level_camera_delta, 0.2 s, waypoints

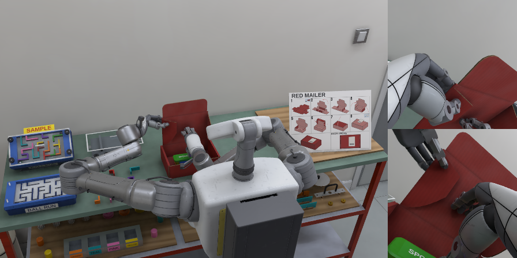R -21 1171 1558, -20 67 72, -19 -74 64, 92, tips 11 1 133, 25 108 135, 7 109 136, -11 109 131. L -114 1073 1583, 91 31 27, 30 -3 -95, 3, tips 18 -45 130, 24 -62 132, 6 -66 133, -11 -68 131. Base. Camera 1274, 1 57 82, 100 -1 0

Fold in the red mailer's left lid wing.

R501507502500500500512t498483496i500501500m500500500r500499500 L503500504500500500497t498486494i499510497m500505499r500503500
